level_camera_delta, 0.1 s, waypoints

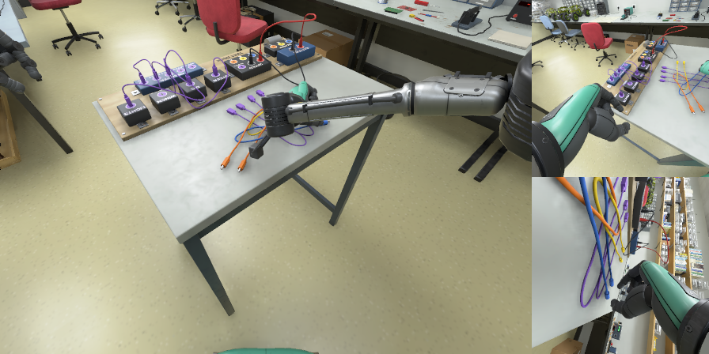R 125 365 503, 76 57 32, -35 -5 94, 13, tips 15 27 124, 15 66 126, 6 43 74, -10 40 66, -22 39 60. L -384 189 361, 46 89 0, -1 1 -100, 13, tips 15 -27 124, 15 -66 125, 6 -43 74, -10 -40 66, -21 -39 59. Base. Head 0 40. Camera 401, 0 77 64, 100 0 0

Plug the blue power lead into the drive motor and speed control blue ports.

R499504500499499499501t500500500i500500500m500500500r500500500l500501499 L501500500500500500501t500500500i500500500m500500499r500500500l500499500 B500500500 E501500
